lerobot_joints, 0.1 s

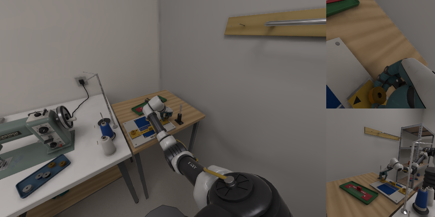R joints 41 15 68 -22 -94 62, 558 -457 26, 0 0 -100, 24 -97 0, 23, tips 11 27 124, 24 65 125, 6 65 125, -10 43 56, -22 42 51. Torso joints 443. Base. Head -38 35. Camera 63 -58 566, 65 -50 -58, -61 -79 0
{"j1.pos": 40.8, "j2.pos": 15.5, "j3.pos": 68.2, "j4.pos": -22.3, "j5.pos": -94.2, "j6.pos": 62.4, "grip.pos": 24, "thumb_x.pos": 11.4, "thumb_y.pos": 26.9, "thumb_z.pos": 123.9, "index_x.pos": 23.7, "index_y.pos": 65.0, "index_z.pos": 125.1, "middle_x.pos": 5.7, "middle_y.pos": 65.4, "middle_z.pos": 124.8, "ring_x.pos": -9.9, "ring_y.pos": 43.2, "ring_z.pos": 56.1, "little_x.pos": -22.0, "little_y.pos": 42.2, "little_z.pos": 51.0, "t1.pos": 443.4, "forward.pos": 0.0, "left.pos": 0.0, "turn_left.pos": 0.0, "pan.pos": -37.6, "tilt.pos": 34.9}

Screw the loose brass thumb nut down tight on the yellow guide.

{"j1.pos": 41.1, "j2.pos": 15.4, "j3.pos": 67.8, "j4.pos": -22.6, "j5.pos": -94.5, "j6.pos": 62.9, "grip.pos": 10, "thumb_x.pos": 10.3, "thumb_y.pos": 26.9, "thumb_z.pos": 123.9, "index_x.pos": 23.8, "index_y.pos": 64.0, "index_z.pos": 125.1, "middle_x.pos": 5.7, "middle_y.pos": 64.4, "middle_z.pos": 124.8, "ring_x.pos": -10.0, "ring_y.pos": 43.0, "ring_z.pos": 55.8, "little_x.pos": -21.5, "little_y.pos": 41.8, "little_z.pos": 51.0, "t1.pos": 443.4, "forward.pos": -0.1, "left.pos": 0.1, "turn_left.pos": 0.0, "pan.pos": -37.6, "tilt.pos": 34.9}
